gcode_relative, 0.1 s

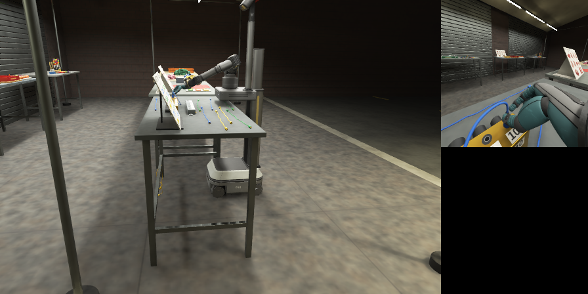R 534 141 912, 67 24 -70, 47 -87 15, 4, tips 16 28 104, 14 52 105, 5 37 57. Base. Camera 526 2427 1203, -15 -94 -31, -99 15 2

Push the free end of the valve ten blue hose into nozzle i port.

G91 G1 X-2.9 Y-5.6 Z20.7 A-2.5 B1.0 C1.5 S11.9
M100 (thumb) -1.0 -1.2 1.0
M100 (index) -0.9 0.7 0.9
